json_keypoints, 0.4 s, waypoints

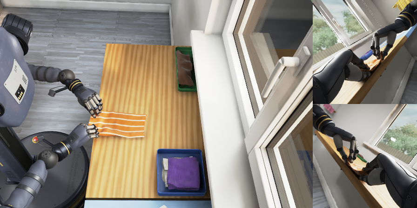R 361 -41 786, 50 52 -69, 48 50 72, 0, tips 15 38 126, 21 51 126, 4 53 126, -12 47 121, -27 49 110. L 359 43 786, 50 -51 -70, -49 49 -72, 0, tips 15 -37 126, 22 -52 126, 4 -52 127, -13 -47 122, -27 -49 109. Base. Camera 577 -668 1846, 4 59 -80, 100 0 5
{"right": {"points": [301.0, -103.8, 869.0, 355.8, -46.3, 778.6, 365.4, -36.2, 793.0], "thumb": [15.1, 38.0, 125.5], "index": [21.3, 51.4, 126.0], "middle": [3.6, 52.5, 126.2], "ring": [-12.2, 47.3, 121.4], "little": [-27.1, 49.3, 109.6]}, "left": {"points": [298.7, 104.0, 870.1, 354.2, 48.0, 779.1, 364.1, 38.1, 793.4], "thumb": [15.2, -36.7, 125.9], "index": [21.8, -51.7, 126.0], "middle": [3.7, -51.8, 126.8], "ring": [-12.9, -46.8, 122.0], "little": [-27.5, -48.9, 109.0]}, "base": [0.0, 0.0, 0.000]}

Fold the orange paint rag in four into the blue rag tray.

{"right": {"points": [343.0, -103.2, 922.5, 395.3, -47.7, 829.3, 405.3, -37.3, 843.2], "thumb": [17.1, 62.1, 116.1], "index": [19.6, 37.1, 119.9], "middle": [4.0, 44.5, 122.2], "ring": [-12.2, 47.2, 121.4], "little": [-27.0, 49.2, 109.6]}, "left": {"points": [341.5, 102.1, 921.5, 394.1, 47.8, 827.8, 404.4, 37.6, 841.6], "thumb": [16.1, -53.6, 120.9], "index": [20.8, -43.7, 123.0], "middle": [4.7, -45.8, 123.8], "ring": [-12.8, -46.5, 121.8], "little": [-27.5, -49.1, 108.7]}}
